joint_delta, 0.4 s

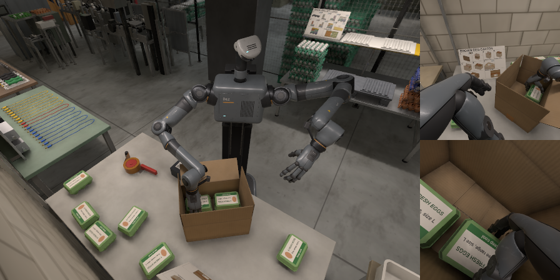R joints 35 53 -57 103 52 -72 40, 516 -194 84, -43 -11 -90, 87 21 -45, 82, tips 17 0 124, 28 99 126, 6 98 124, -17 96 121. L joints 38 107 -28 125 129 -50 23, 478 228 409, -28 -47 -84, -94 32 14, 96, tips 17 13 122, 29 -105 124, 6 -107 125, -18 -107 121. Torso joints 745. Base. Camera 1135 -10 1154, -72 -11 -68, -12 99 -4

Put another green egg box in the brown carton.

R528503519505531466493499t499498499i500497499m500497500r500500500 Lt500500501i501498500m500500500r500500500 B500500500
